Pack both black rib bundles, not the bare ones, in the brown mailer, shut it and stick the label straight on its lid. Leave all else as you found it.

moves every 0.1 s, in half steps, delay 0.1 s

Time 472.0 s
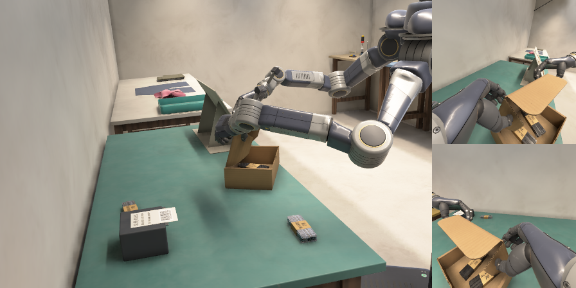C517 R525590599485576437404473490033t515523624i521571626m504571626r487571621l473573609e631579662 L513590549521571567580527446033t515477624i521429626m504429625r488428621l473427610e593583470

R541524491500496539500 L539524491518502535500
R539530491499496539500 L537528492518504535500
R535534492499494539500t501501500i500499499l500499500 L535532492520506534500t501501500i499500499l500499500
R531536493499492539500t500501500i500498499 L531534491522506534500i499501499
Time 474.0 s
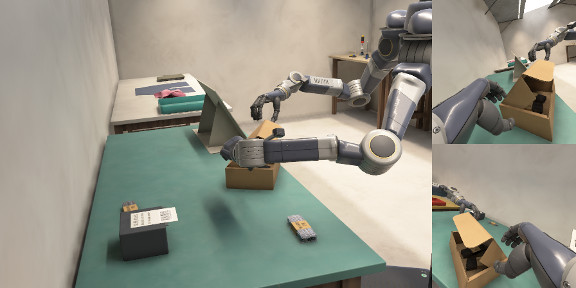C517 R541590605474581447418453468046t515517624i521577625m504577625r487578621l473580609e646583664 L513606533516578560549547426051t515486624i521420626m504420625r488420621l473418610e591581472

R489444443521538485500t500495500i500504500m500504500r500504500l500504500e412474483 L455536528472492496500t500506500i500496500m500495500r500495500l500496499
R484456428523542485500r500504500 L471540543474492495500t500510500i500490500m500490500r500490500l500494498
R478468413525546484500t500495500i500505500m500505500r500505500l500504500 L487540554479494497500t500515500i500484500m500484500r500487500l500491496
R473486395527548482500 L505538560484496500500r500489500l500492496
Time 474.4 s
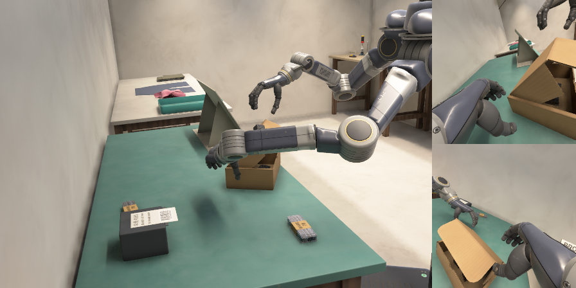C517 R538578594473591469406467486056t515511624i521582625m504582625r487582622l473585609e627576662 L502614538517588544555529421072t515497625i521410626m504410625r488409622l472407608e581575477

R470500382527548482500t500496500i500504500m500504500r500504500l500503500e350422371 L514530554488496501500
R470506376529548481500l500503500e372420340 L511514530m500499500
R476506395525542484500e412434345 L506502509
R491502441513522493500 L504498499500500500500
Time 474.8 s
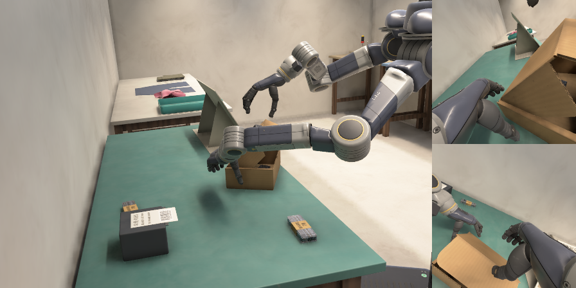C517 R531577570480598497403481516065t515507624i521587625m504587625r487587622l473589609e596560636 L503621549516592536557521421094t515508624i521398626m504398625r488398622l473402605e580576481

R499500486504506499500
L503496505
hold
R502502502
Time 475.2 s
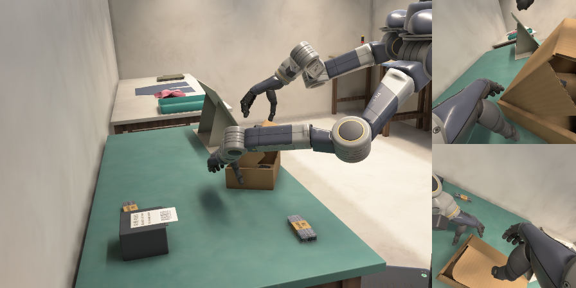C517 R530577563483598505405482525066t515507624i521587625m504587625r487587621l473589609e591556625 L504621549517592536557520420094t515508624i521399626m504398625r488398622l473401605e580576481

hold
R504500499 L501498496
L502496498
R504500501
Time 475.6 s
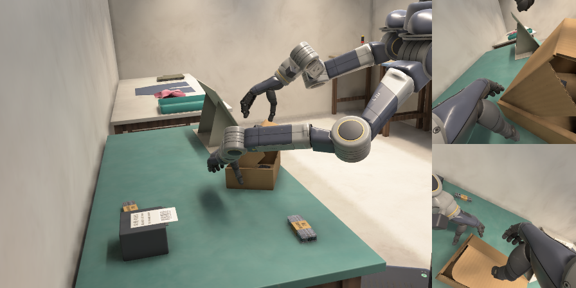C517 R530578563483598505405482524066t515507624i521587625m504587625r487587621l473589609e591556624 L503621548516592536557521421094t515508624i521399626m504398625r488398622l473401605e580576481

hold
hold
R512522499 L516502507
R522546497 L529504510e514508489
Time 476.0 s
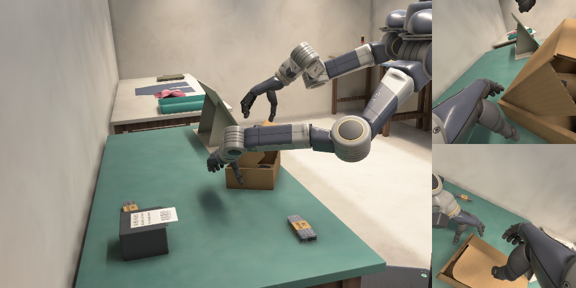C517 R530578563483598505405482524066t515507624i521587625m504587625r487587621l473589609e591556624 L503620548516592536557521421094t515508624i521399626m504398625r488398622l473401605e580576481

R526556496 L522502507e508504490
R523554495
R514548497501500506500
R502536502502500510500t500502500r500499500l500499500 L502498502
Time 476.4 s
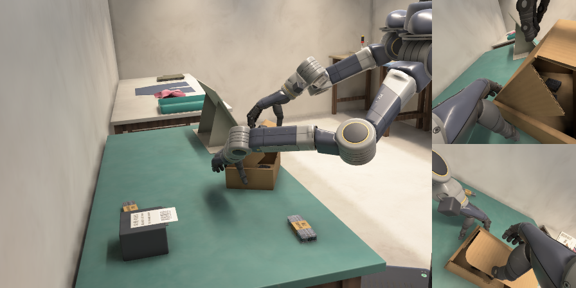C517 R535590562482598505405482524066t515507624i521587625m504587625r487587621l473589609e594563625 L507621549516592536557521421094t515508624i521398626m504398625r488398622l473401605e582577479

R495532505501500504500t500501500i500499500m500499500l499501500
R493530506t500505500i500496500m500496500r500496500l500498500e503504503
R498528502503502512500i500498500m500499500r500495500l499496499
R506524501507502529500t500508500i500497500m500499500
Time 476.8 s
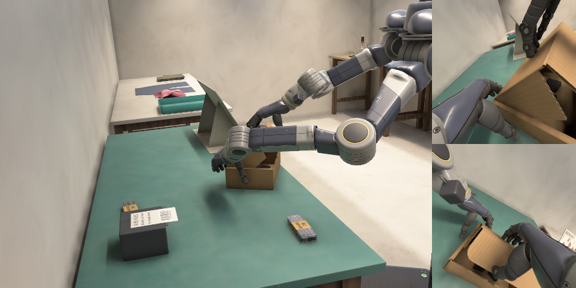C517 R533598562476597507406476525061t515509624i521585625m504585625r487584621l473586610e596567626 L507621549516592536557521421094t515508624i521398626m504398625r488398622l473401605e582577479

R510524500510500537500t500508500i500496500m500498500r500497500
R508522500510500537500t500507500r500497500l500499499
R508522500507500533500t500506500i500496500m500497500r500496500l500497500
R508520500506500527500t500506500i500496500m500497500r500496500l500496500
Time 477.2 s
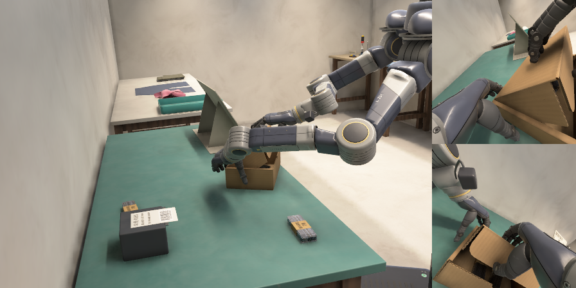C517 R534602562455588512414453522053t515515624i521582625m504583625r487581622l472582609e599571626 L507621549516592536557521421094t515508624i521398626m504398625r488398622l473401605e582577479

R508520500505500521500i500495500m500497500r500496500
R508522500503500516500t500505499m500497500r500499500l500497500
R510522500t500506499i500495500m500497500r500499500e503506497
R510520500500500500500l500498500
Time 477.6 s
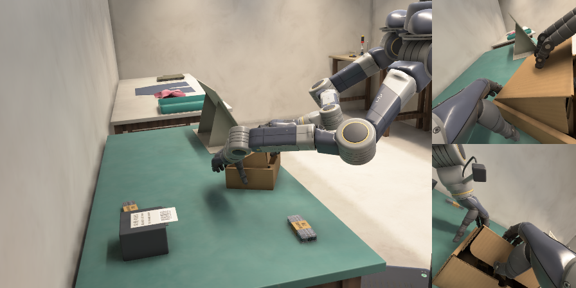C517 R535606562443581515422441520048t515517624i521580625m504580625r487578622l472578609e601575626 L507621549516592536557521421094t515508624i521398626m504398625r488398622l473401605e582577479

R508514498497500484500m500497500r500499500l500498500
R508512500493500467500t500504500i500497500m500498500l500499500 L501496496t500496500i500501500m500504500r500503500l499502501
R508512500488500454500t500501500i500499500m499500500 L485480469i500502500m500505500r500504500
R510514500486500448500t500499500i500501500m500501500r500501500l500501500e495490503 L470464437t500492500i500506500m500508500r500508500l499505502
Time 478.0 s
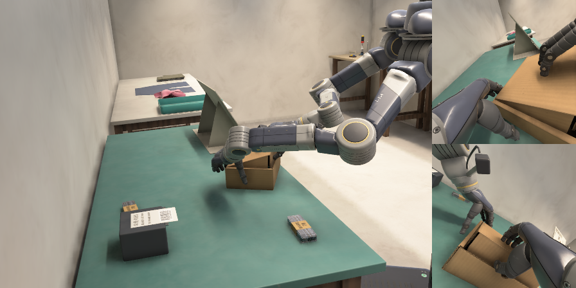C517 R537610561456589512414455522045t515519624i521579626m505580625r487578622l472576609e601575626 L506621548517592536557521420090t515505625i521399626m504400625r488400622l473403606e582577479

R512518497489500459500l500502500e494492501 L467458417497490507500t500490500i500511500m500511500r500511500l500505502
R510520498492500475500t500498500i500501500 L474464410493478514500t500489500i500510500m500508500r500511500l500506502
R510520498496500482500r500501500 L479478415490464521500t500496500i500509500m500505500r500504500
R506516501497500486500 L479492425488454527500t500497500m500505500r500504500l500503500e561522452
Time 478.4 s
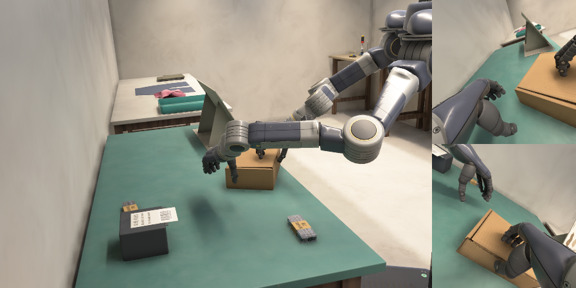C517 R539614560482598505405481525049t515518624i521580626m504582625r487578622l473578609e600574626 L499613530506594534564522427068t515494625i521411626m504411625r488412622l473412610e583574472

R502510502 L478498431486450530500t500497500m500505500r500504500l499500499
R503504503499498496500t500498500i500496500m500495500r500499500l500502500 L479500433486450530500i500502500m500505500l499499499
R498478511499492496500t500502500i500498500m500499500 L477502435486450530500t500497500i500503500m500505500r500505500l499497498
R493450522500486498500t501509499i500495499m500498500r500498500l500500501 L477500435486450530500t500497500i500507500m500505500r500505500l499501498
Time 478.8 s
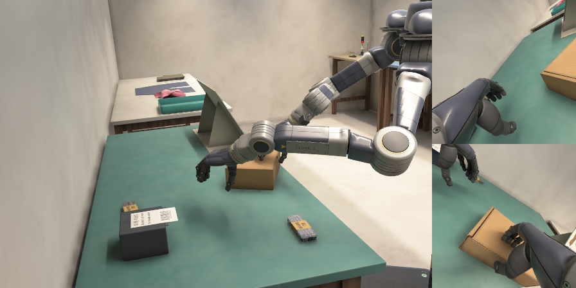C517 R540614561486599504404486524049t515517624i521580626m504581625r487579622l473579609e600574626 L492613513475594521582532452060t515491625i521415626m504416625r488416622l473417611e597579463

R481446545498470502500t501518497i500492499m500497499r500497500l500498500e509478566 L478498439486452530500t500496500i500503500m500505500r500505500l499492498
R473462563498452502500t500500501i500498500m500498500l500497500e525480595 L477496442485454532500t500493500i500504500m500505500r500505500e537570565
R469478572500446502500t499500501i500492500m500490500r500490500l500490500e538482598 L477498444486454530500t500496500i500506500m500505500r500505500e531580602
R467484573500448502500t499498502i500496501m500489501r500494500l500494500e540480585 L479504443487454525500t500496500m500504500r500504500e520570618
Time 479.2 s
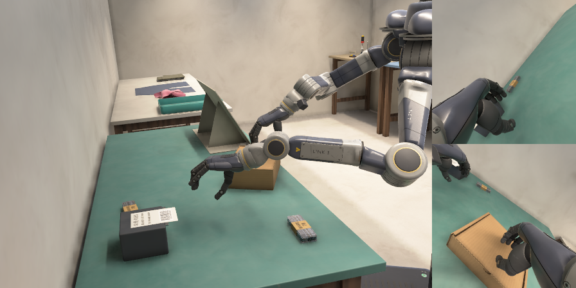C517 R535605571485599500401485497035t516526624i521574625m504578625r487575622l473577609e603571639 L486612499450586498585549479049t515486625i521420626m504423625r488422622l472410609e607591469

R471486564498452502500t500509500i500489500m500489500r500488500l500488500e534478570 L481510443486458521500t500496500i500506500m500504500r500505500e509548605
R475486555498458502500i500490500m500488500r500495500l500495500 L485510450488464519500t500496500
R480488548498464502500t501506498i500495499m500498499r500494500l500495500 L488506457490468519500t500496500
R479490546498466502500t500502500i500496500m500497500r500496500l500496500 L489506461491468516500t500496500i500504500m500504500r500503500e488510574
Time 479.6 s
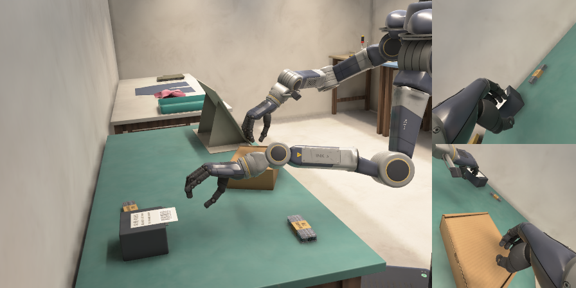C517 R529603583485599494408484464017t515532624i521563625m504564625r487564622l473566609e610566655 L481613487440576475579562498039t515482625i521427626m504427625r488427622l472409609e609602490

R481490545500468500500t500501500i500496500m500495500r500495500l500495500 L488508464491470514500t500496500
R483490543500470500500m500496500r500495500l500495500 L487508470491474514500t500499500m500501500
R482490539498470502500t500503500i500495500m500495500r500494500l500495500 L487506470493474514500t500493499i500505499m500502500e476492512
R485492532498474502500i500495500m500495500r500494500l500495500 L490500472493478514500t500498500i500500499m499500500l500512502e475490491
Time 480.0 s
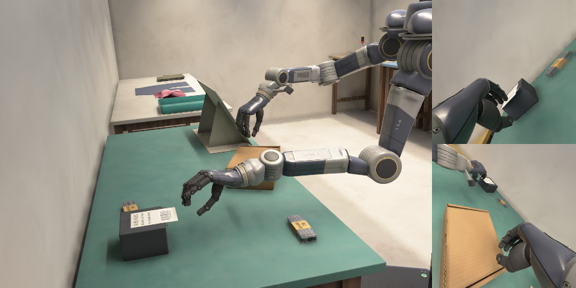C517 R524601593487599490419483443011t516533624i521559625m504560625r487559622l473561609e613561661 L478614478439568459571570510032t515478625i521431626m504430625r488430622l472409609e607603502

R494494518500484502500t499503500i500495500r500494500l500495500 L496496480496488509500m500501500l499516501
Rt499503500i500495500m500495500r500495500l500495500 L501496494499496504500
R502498502500500500500t500503500i500495500m500495500
Rt500504500 Ll501503499
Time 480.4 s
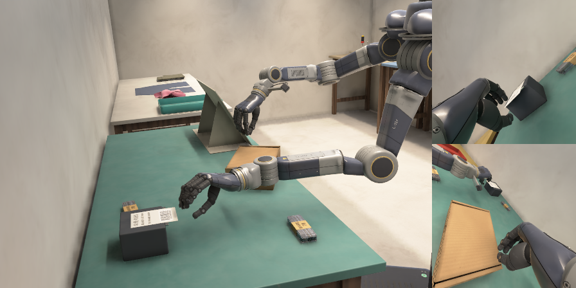C517 R523600596486598489425483436002t515537624i521553626m504554625r487552622l472554609e613561661 L476614475439563452565574514030t515476625i521431625m504431625r488430622l472425610e604602501

L494500499t500496500i500504501m500504500r500504500l501503499
Rt500504501 L472504496l501505500
Rt500503500 L455504492t500494500i500505500m500505500r500506500l500505500
Rt501509497i499495498m500497499 L455500490t500499500i500502500m500501500r500505500l500506500
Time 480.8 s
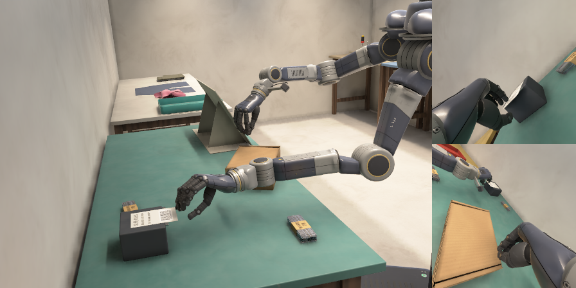C517 R523600596487598489425483436000t515540625i521551626m504551625r487551622l472553609e613561661 L472614474439563452566574514023t515473625i521434626m504434625r488433622l473430609e601600501

Rt502515494i499491496m500496498 L465498491t500494498i500504498m500502499r500507500l500509500
R504498499m500496498 L483496496t499495500i500506500m500505500l500504500
Rt501506498i499495498m500499499 Lr500506500l500505500
Rt501502499i499497499m500499500 L504496501r500506500l500506500
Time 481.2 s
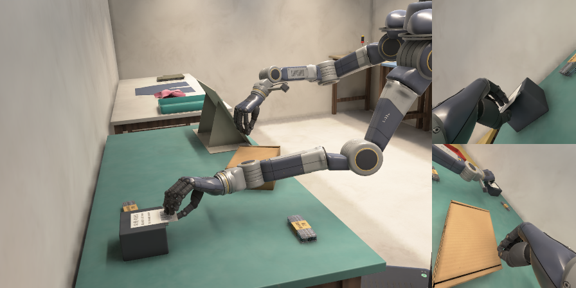C517 R523600596487598489425483436000t515543624i521551625m504550625r487551622l472553609e613561661 L465615473439563452566574514012t515467624i521440626m504439625r488441622l472437609e593595499

Rt501501499i500498499 Lt500496500i500505500m500505500r500506500
Rm500499500 Lt500494500i500506500m500505500r500506499l500506500
Li500504500m500505500l500505500
Rt500503499 Lt500499499i500501499m500505499
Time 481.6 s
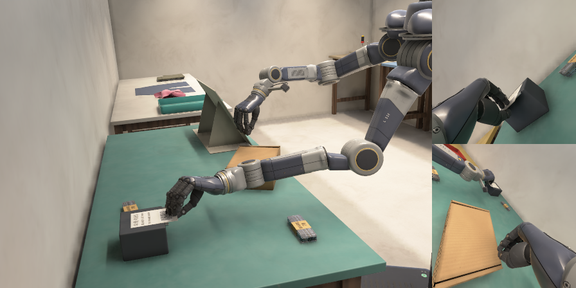C517 R523600596487598489425483436000t515541624i522551625m504549625r487551622l472553609e613561661 L466614473439563452565574514006t515464625i521443626m504444626r488448622l472444609e593595499

Lt501494498i500506498m500501499r500503500l500504500
Lt502486495i500510496m500502498
Lt502478492i499514495m500504498
Lt503477491i499515495m500505498
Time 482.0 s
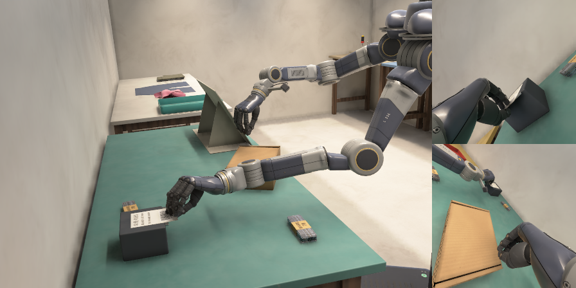C517 R523600596487598489425483436000t515541624i522551625m504549625r487551622l472553609e613561661 L466614473439563452565575514002t515462624i521444626m504446625r488451621l472449610e593595499

L502496502t503481492i499515494m500506497
Rt501503499i499497499 L509478502t503484494i499516494m500507497r501504498
L515452503
L520428506
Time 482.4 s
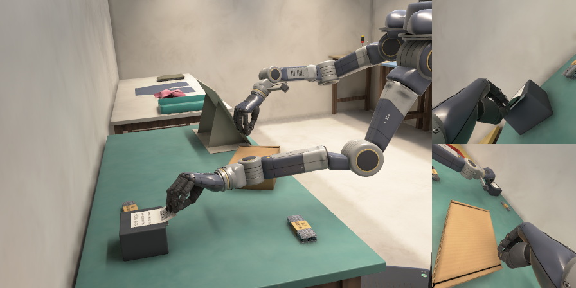C517 R522600596487599489425483436000t515541624i521551625m504549625r487551622l472553609e613561661 L466611473439563452566574514000t515458623i520446625m504448624r488452621l472449609e594596499

L520416508i500512495m501504498r500501499
L521410510
L526416523500502500500
L539444557500506500500r500499501
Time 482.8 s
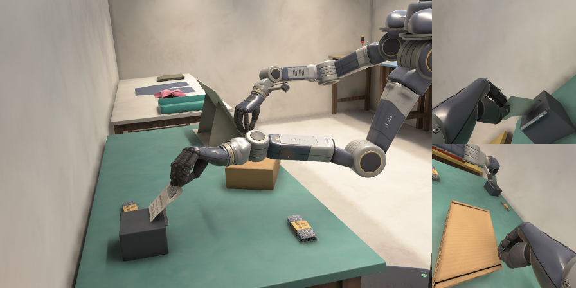C517 R523600596487598489425483436000t515541624i521551625m504549625r487551622l472553609e613561661 L470592475439563452565574514000t515458623i520447625m504447624r488454620l472449609e596597502

L554472584500510500500
L563488597502510500500
L563496601502510500500
L562502603502512500500
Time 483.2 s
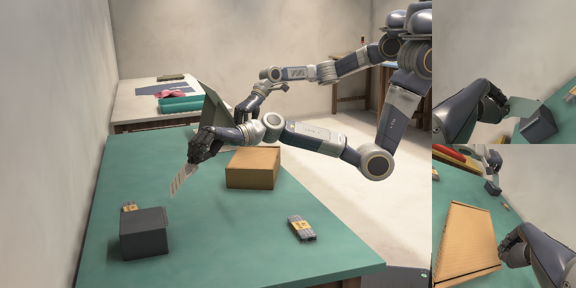C517 R523600596487598489425483436000t515541624i521551625m504549625r487551622l472553609e613561661 L482587493436564458566574510000t515457623i520447625m504447624r488453621l472449609e604602506

L562502603502512500500
L562500603502512500500
L561500601502512500500
L560502601502510500500t501485494
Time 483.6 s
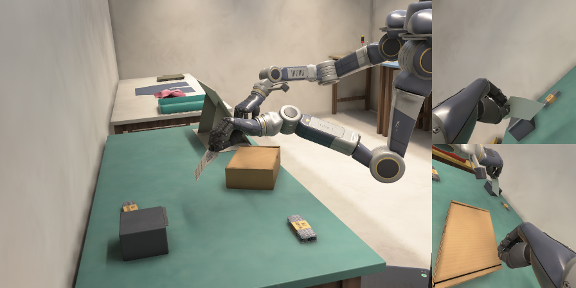C517 R523600596487598489425483436000t515541624i521551625m504549625r487551622l472553609e613561661 L495587516432564465567574505000t515457623i520447625m504447624r488453621l472449609e614606509

L560502601502510500500
L562500603502512500500
L561500601502512500500
L561500601502512500500
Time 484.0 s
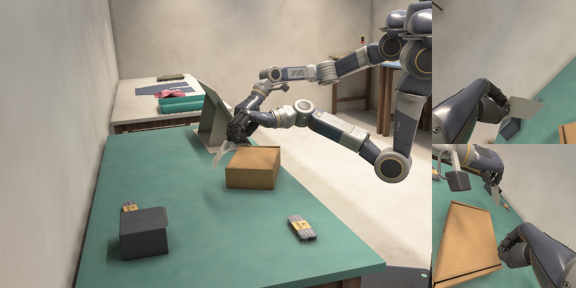C517 R523600596487598489425483436000t515541624i521551625m504549625r487551622l472553609e613561661 L510588542429565473567574500000t515458623i520447625m504447624r488453621l472449609e621607511

L561502601502512500500
L561500599502512500500
L559500600502512500500
L560500601502512500500
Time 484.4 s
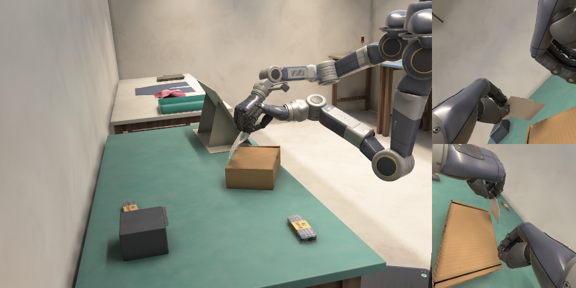C517 R523600596487598489425483436000t515541624i521551625m504549625r487551622l472553609e613561661 L521588561427565479567574495000t515458623i520447625m504447624r488453621l472449609e621607513

L555500588500510500500
L531500548500506500500
L509500512
Lt500486494m500505497
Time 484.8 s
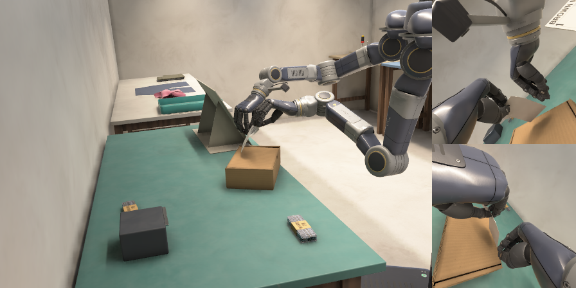C517 R523600596487598489425483436000t515541624i521551625m504549625r487551622l472553609e613561661 L530588577426565483567574492000t515458623i520447625m504447624r488453621l472449609e618606517

hold
hold
L496514501482508504500
L494528501465514510500
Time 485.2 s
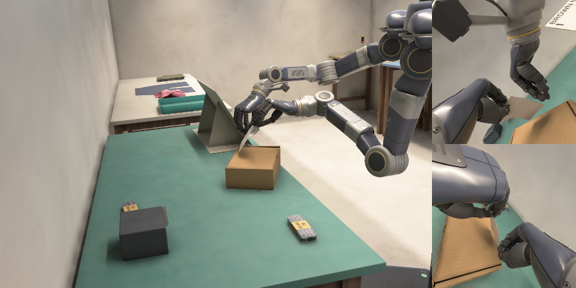C517 R523600596487598489425483436000t515541624i521551625m504549625r487551622l472553609e613561661 L530588576426565483567574490000t515458623i520447625m504447624r488453621l472449609e618606517

L506538499475510508500
L519544494492504502500
L527544492
L529542492
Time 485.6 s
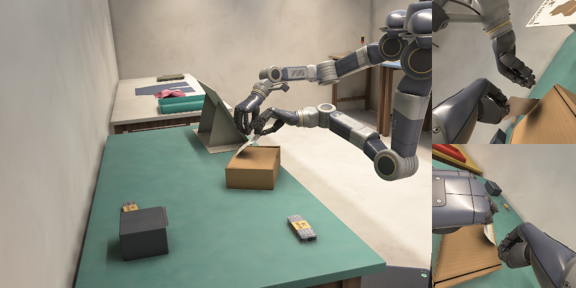C517 R523600596487598489425483436000t515541624i521551625m504549625r487551622l472553609e613561661 L531597576422559479563574475000t515458623i520447625m504447624r488453621l472449609e623608513

L525540494
R501500496 L521540495
R495506477 L516540497
R490512457 L509536496t500489496i500509496m500504498
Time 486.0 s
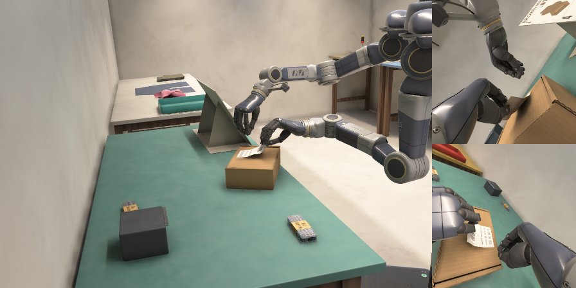C517 R522600596487598489425482436000t515541624i521551625m504549625r487551622l472553609e613561661 L536606575422559479563574475000t515458623i520447625m504447624r488453621l472449609e629608509

R488514447e471496472 L503520497t500496499i500503499m500501499
R486514448e471494470 L500506498t500501500i500499500m500499500r500499500l500499500
R487516452e475500469 L496496499t500502500i499498500m500498500r500498500l500497500
R490522457 L496492501t500500499i499500500m500499500r500500499l500499500
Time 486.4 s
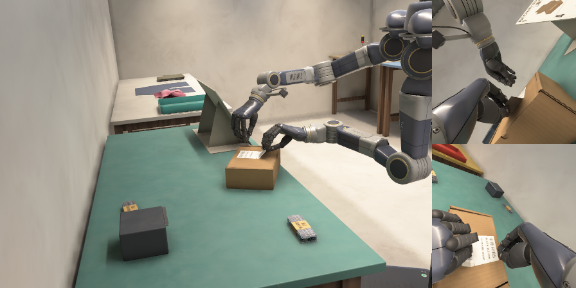C517 R519603585487599489425483436000t515541624i521551625m504549625r487551622l472553609e608561655 L537610575422559479563574475000t515459624i521446625m504447624r488452621l472449609e630608509

R497530468 L496492501t500501500i500499500m500499500r500499500l500498500
R502534481 L496492501t499506500i500493500m500494500r500492500l499493500
R503524493 L498492500t499510500i501490500m500491501r499487501l500486500
Lt499512500r500491500l500489500
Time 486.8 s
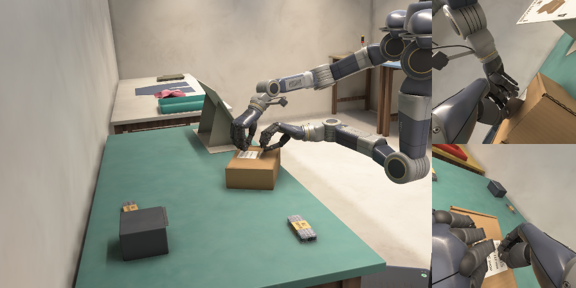C517 R518610579487599489425483436000t515541624i521551625m504549625r487551622l472553609e605563650 L535609575422559479563574475005t515463624i520443625m504443624r488447621l472443609e629608509

Lt499510500r500491501l500493500
Lt499508501l501498500
Lm500499500
Lt499503501
